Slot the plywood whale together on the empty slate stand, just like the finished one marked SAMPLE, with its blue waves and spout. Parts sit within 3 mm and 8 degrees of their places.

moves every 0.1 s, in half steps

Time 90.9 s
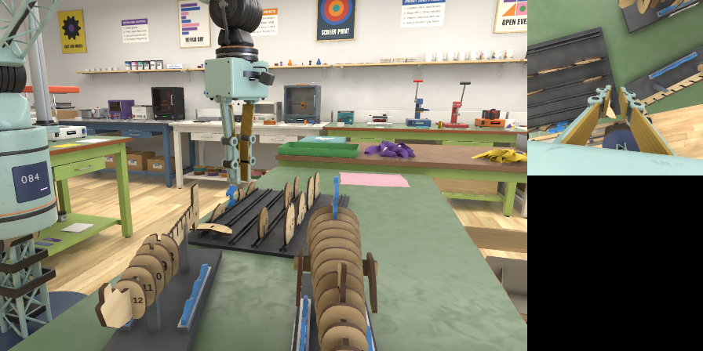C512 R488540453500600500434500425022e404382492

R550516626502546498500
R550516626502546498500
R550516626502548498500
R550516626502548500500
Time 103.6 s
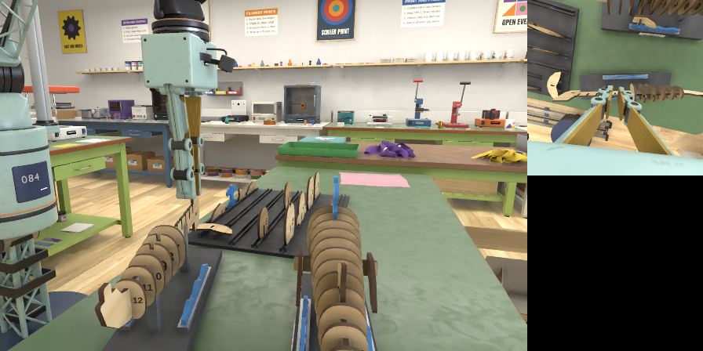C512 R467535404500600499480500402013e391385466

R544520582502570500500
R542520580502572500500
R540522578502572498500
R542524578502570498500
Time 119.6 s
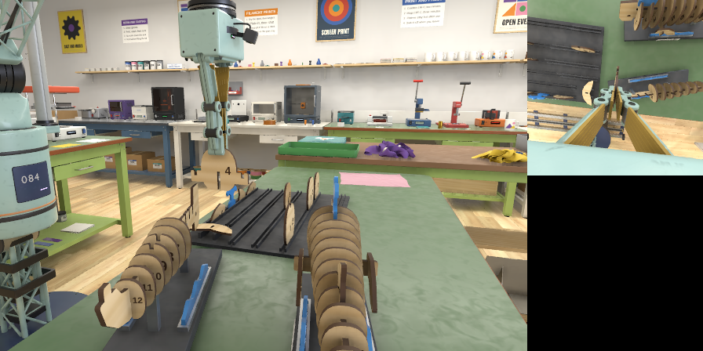C512 R475521430501600501473501404004e390373482

R428496416498456502500
R438508426498472502500
R452522442498488502500
R472534466
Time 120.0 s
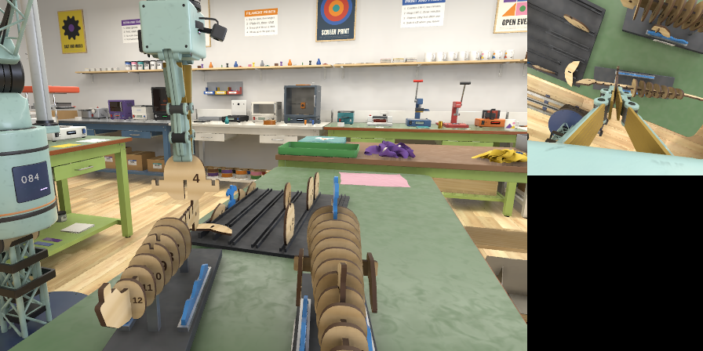C512 R462523414501600501496502400004e383372473

R488534484
R498526496
R500518500
R500508502
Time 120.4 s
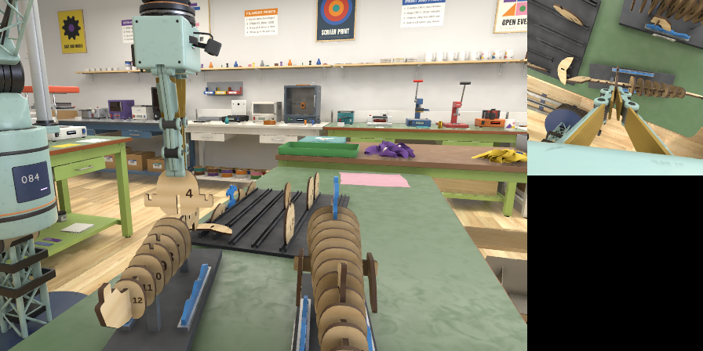C512 R460528412500600500496500400004e384375471

hold
hold
R500500500
hold
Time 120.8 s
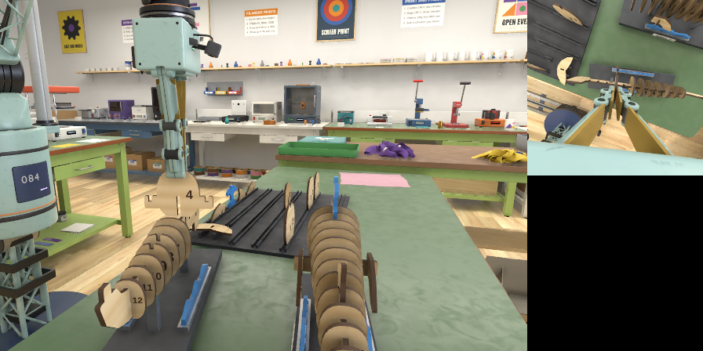C512 R460529412500600500496500400004e384375471

hold
hold
R500502500502500500500
R500506500
R500510498
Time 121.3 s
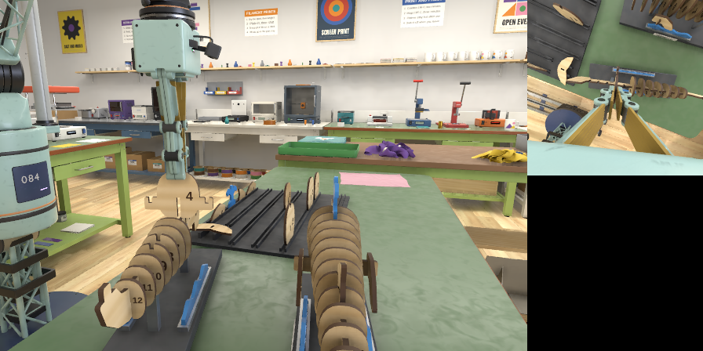C512 R460529412500600501495501400004e385376470

R500510500
R500510500
R500510500
R500512500
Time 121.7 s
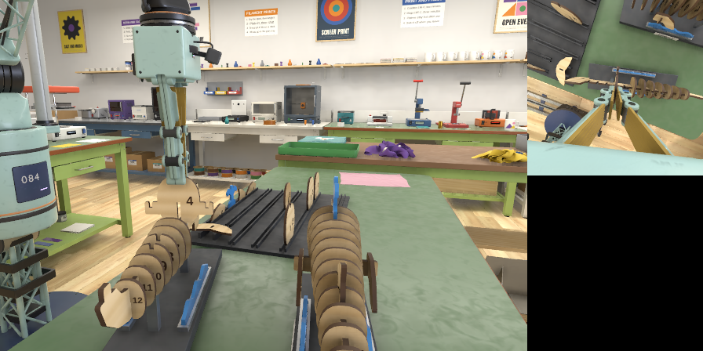C512 R460532412500600501495501400004e385377470

R500512500
R500510500
R500510500
R500510500
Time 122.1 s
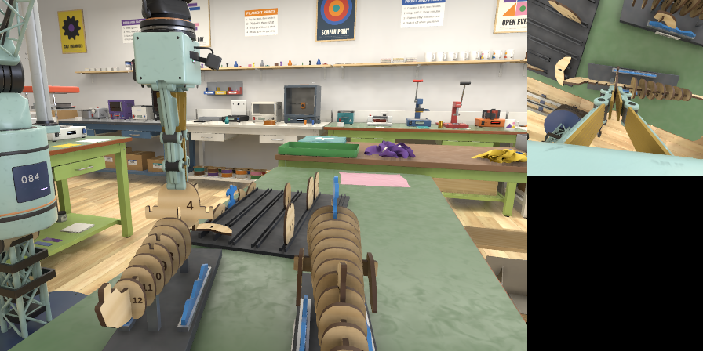C512 R460534412500600501495501400004e386378469

R500512500
R500512500
R500512500
R500510500
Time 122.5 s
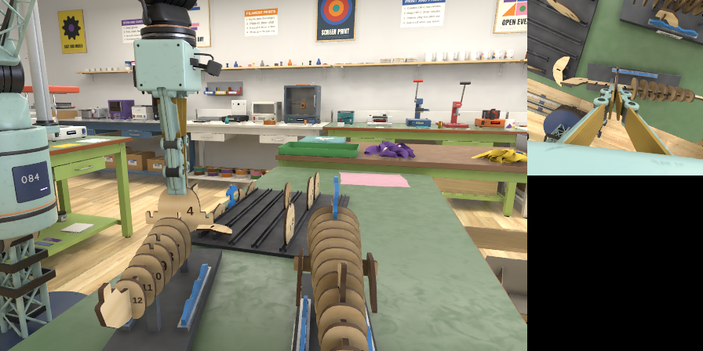C512 R460537412500600501495501400004e387379468

R500510500
R500510500
R500510500
R500510500
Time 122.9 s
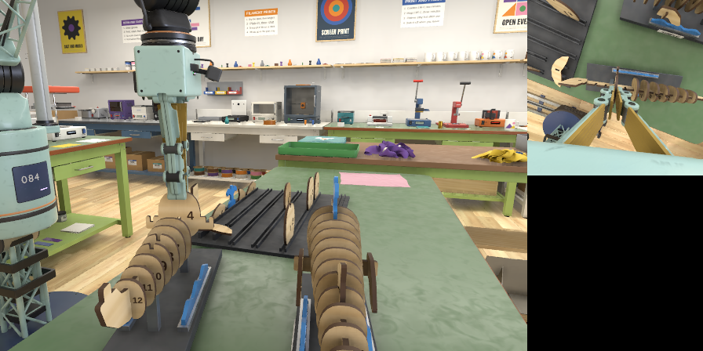C512 R460539412500600501495501400004e387380468

R500510500
R500512500
R500510500
R500510500
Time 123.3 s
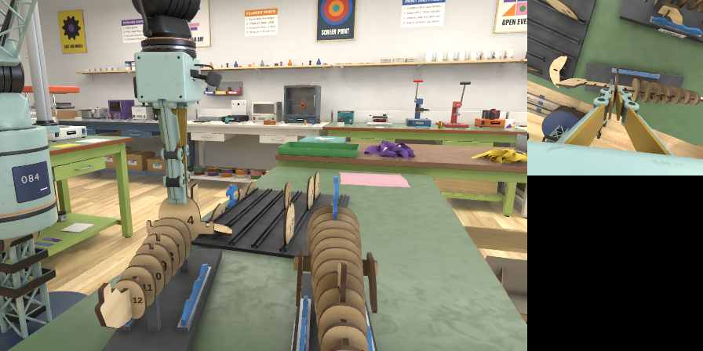C512 R460541412500600501495501400004e388381467

R500510500
R500512500
R500512500
R500512502
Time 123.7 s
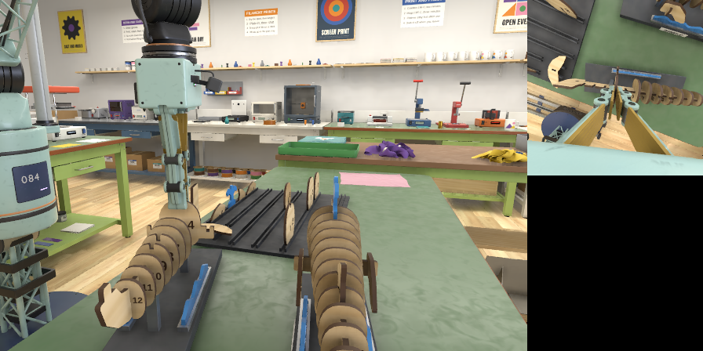C512 R460543412500600501495501400004e389383467

R500512502
R500510500
R500508500
hold
